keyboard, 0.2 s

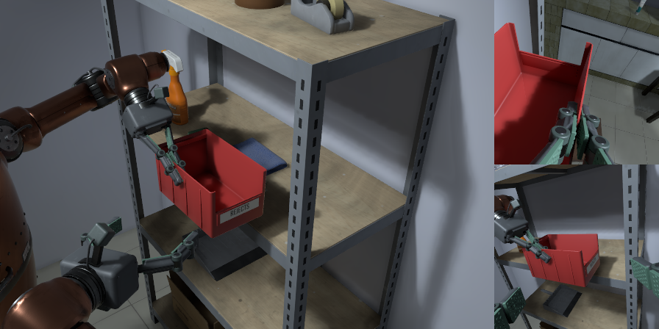R -154 578 667, 38 22 90, 93 -9 -37, 138. L -152 652 937, 48 64 -60, -78 1 -62, 3. Camera 1842, 0 55 83, 100 0 0

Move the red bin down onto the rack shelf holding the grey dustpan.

L> a31 f33 s14 e2 x3
